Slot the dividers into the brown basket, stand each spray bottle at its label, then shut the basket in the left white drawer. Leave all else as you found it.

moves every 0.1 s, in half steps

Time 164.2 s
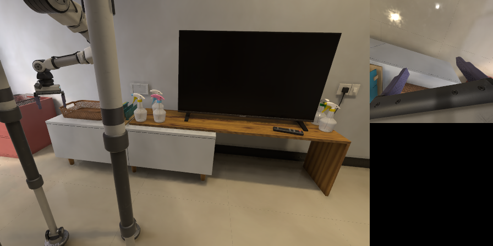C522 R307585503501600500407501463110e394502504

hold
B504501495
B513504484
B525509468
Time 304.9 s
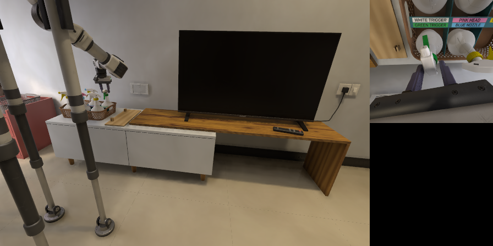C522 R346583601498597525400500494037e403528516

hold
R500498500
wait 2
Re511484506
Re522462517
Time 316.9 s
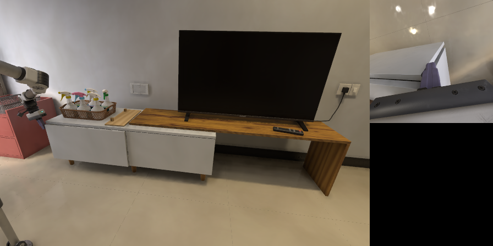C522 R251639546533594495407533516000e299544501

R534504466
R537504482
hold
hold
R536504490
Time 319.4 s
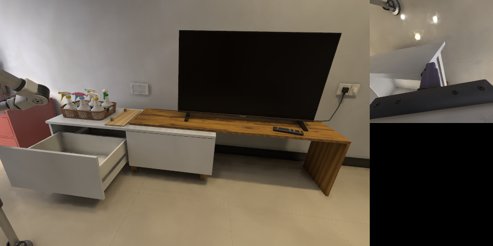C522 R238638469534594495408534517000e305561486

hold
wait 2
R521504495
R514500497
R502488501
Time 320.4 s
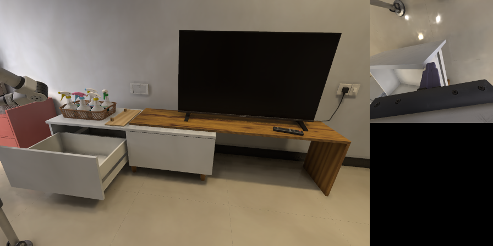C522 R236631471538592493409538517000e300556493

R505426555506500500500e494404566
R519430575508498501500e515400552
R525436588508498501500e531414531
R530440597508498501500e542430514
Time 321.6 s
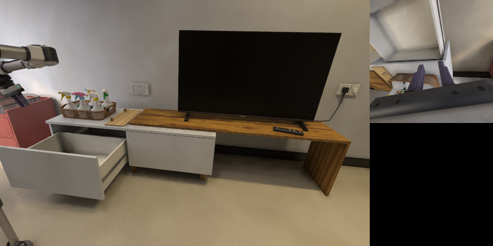C522 R251588528534593514407531520032e317512503

R530438597510498502500
R532440597512498502500
R530440597512496502500e510460495
R530440597510496502500e505460498
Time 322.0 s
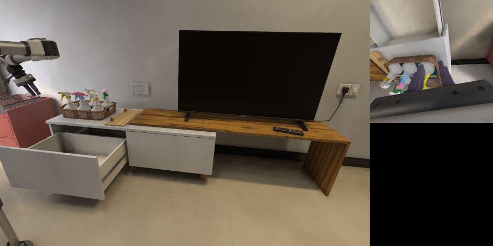C522 R257576548532592521406528520032e321504502

R531442595510498502500e501466498
R530460592510498502500e497482501
R528482590508496501500e494508504
R526514584506498500500
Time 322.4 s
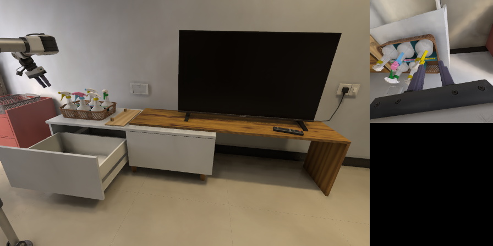C522 R263567568531591527405526520032e320500502

R524552577
R524578573502500501500
R522586572
R523592570e462548516
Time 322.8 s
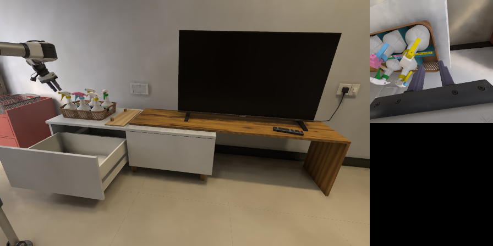C522 R268578582530591528405525520032e315509505

R522592568e455544517
R520584565
R517574558
R512558541
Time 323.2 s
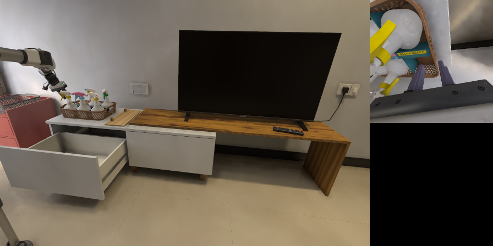C522 R273597598530591528405525520032e304519509

R507538526
R502518511
hold
hold
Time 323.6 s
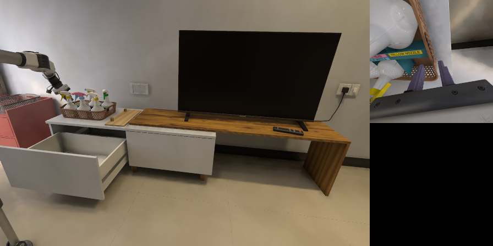C522 R274602601530591529405525520032e300522510

hold
R502508501
R505514504
R508526507
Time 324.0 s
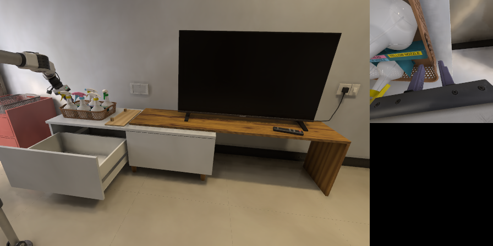C522 R275604602530591529405525520032e300523510

R511536511
R512546513
R511550515
R513546518
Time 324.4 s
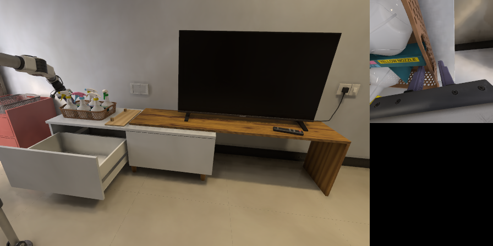C522 R277613604530591528405525520032e294528510

R510542514
R508532512
R507524509502500501484
R504516506
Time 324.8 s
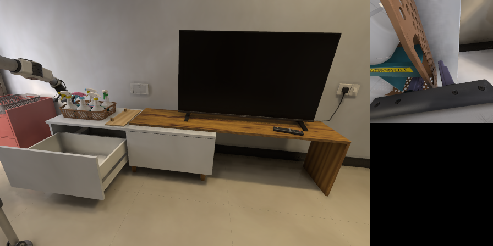C522 R279620607530591529405525520032e287533510

R503510503
hold
hold
hold
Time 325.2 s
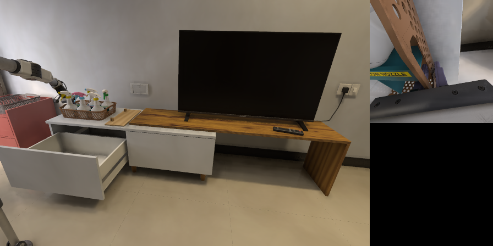C522 R279621607530591529405525520016e286534510

R500500500500500500484
hold
hold
hold
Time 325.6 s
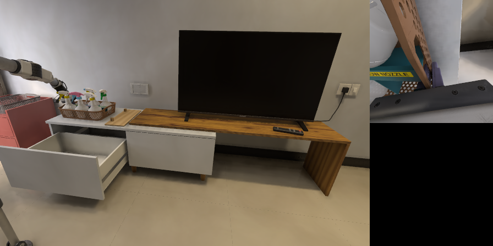C522 R279621607528591529405523520006e287534510

hold
hold
R501494498
R501488498e498486506
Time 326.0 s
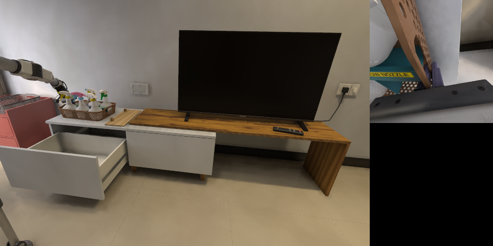C522 R279621607527592530405522520006e287534509

R503474499
R504462500498500493500
R503460499
R501458498
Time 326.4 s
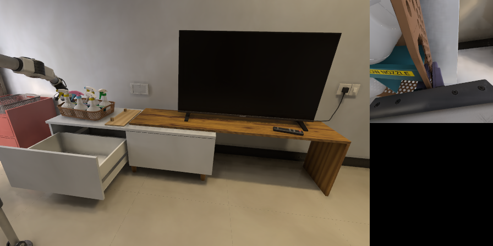C522 R279616607528591531405522520007e292530510

R501466498
R501478498
R501490498
R503492497495500492500
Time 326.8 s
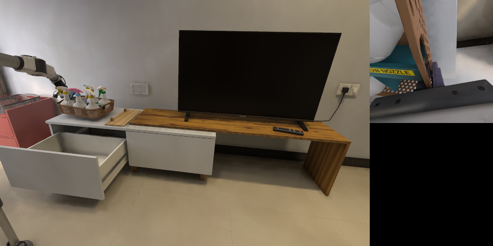C522 R279611608528591531405522520008e294528510

hold
R501496498495500490500
hold
R501496498495500492500
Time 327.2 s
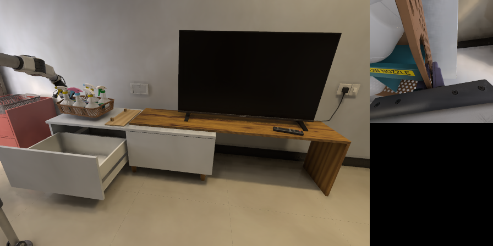C522 R279611608530591530405525520008e292528510

hold
hold
hold
R501496496
R501496492
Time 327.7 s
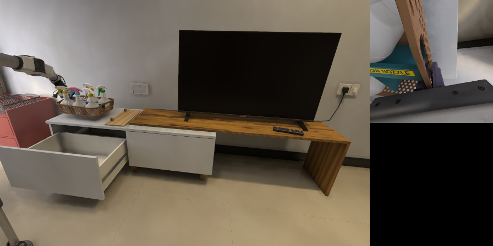C522 R279611608530591529405525520008e292528510

R503494482
R503494465496498492500
R505494442e575486477
R505494423496496494500e587484468
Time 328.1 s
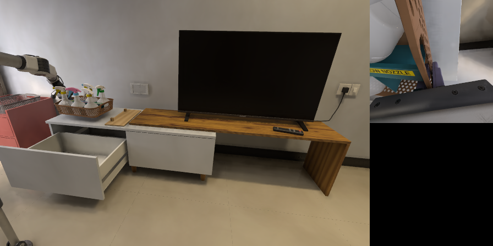C522 R279611603531590530405526519008e302526508

R507494413e582484463
R503490412495498496500e570482462
R503496407494498493500e563486462
R505496408494496493500e558482464
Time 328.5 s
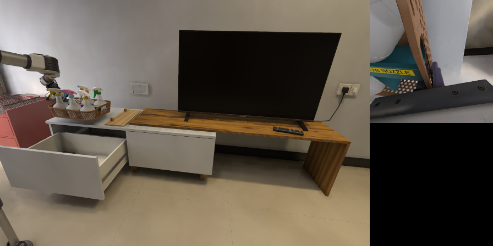C522 R280610585529591531405525517008e319524500

R505496408494496493500e554484465
R505496408e553486462
R505496408494498493500e548488464
R508494409494496493500e546486464
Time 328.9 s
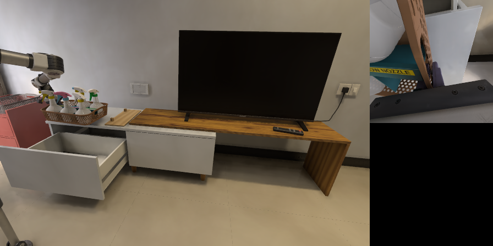C522 R281609563528591531404525515008e330523492

R514496411e544486463
R522498412496498494500e546488457
R532502416496498492500e547488454
R537502418e545482453
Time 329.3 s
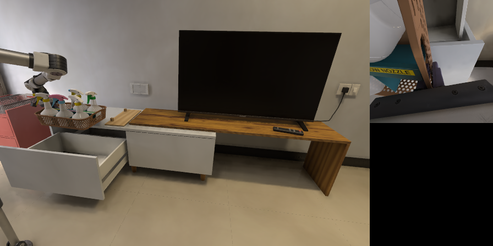C522 R284609547527591532404524513008e340522481

R539502419495498492500e544478452
R540502417e543478448
R540502417495498492500e541478447
R538502420495498492500e537480446
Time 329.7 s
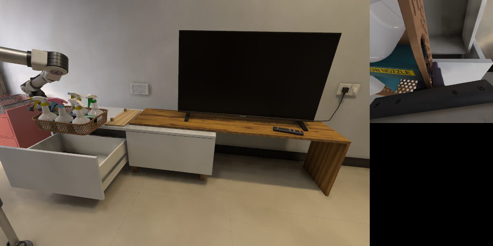C522 R293610528527591533404525510008e349519468

R536502426495498492500e534480449
R529500440e525480460
R520500458496500492500e517484478
R510498478e510488495
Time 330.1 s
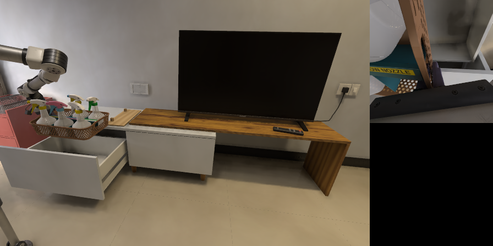C522 R299611515526591533404525509008e355516458

R505498491e504494506
R503496499e503492510
Re501492513
R501498498e500492511
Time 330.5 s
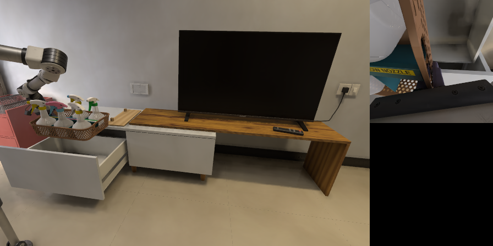C522 R299611514526591533404525509008e355516457

Re501494509
hold
hold
R501508498
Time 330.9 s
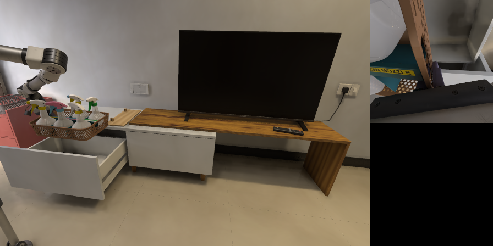C522 R299611514527591532404525509008e355516457

R503522499
R503542499
R503560499
R501576498
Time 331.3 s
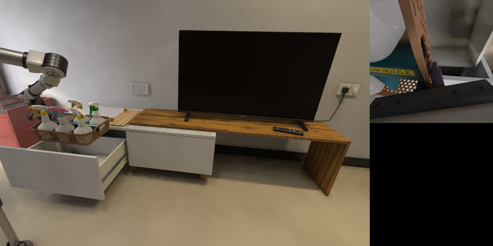C522 R299620514526591533404525509008e354522457

R501584498e483554511
R503586499e481552512
R503586499e478550513
R503586499e472550517
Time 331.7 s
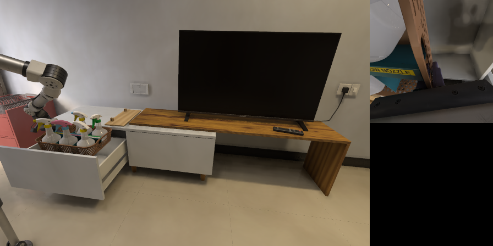C522 R300637514526591533403524509008e349534458

R501586498e471550515
R501586498e468552511
R501588498e466552511
R503586499e463560495
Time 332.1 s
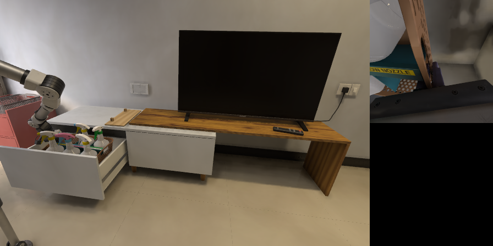C522 R299659514526591533403524508008e343546458

R503586497e460566481
R503580497e460558487
R501574498e458548499
R503560499e462542494
